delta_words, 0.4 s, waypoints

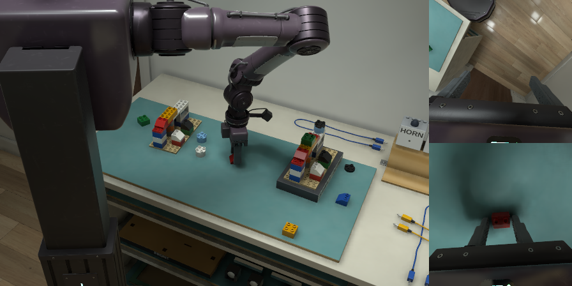R 72 957 1203, 0 100 0, 12 0 -99, 42. L -682 535 1321, 0 100 0, -100 0 -5, 110. Base. Camera 991, 0 60 80, 100 -1 0

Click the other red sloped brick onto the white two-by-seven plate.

R down 2 tipaway 0 close 40 L right 0 tipaway 0 B500500500
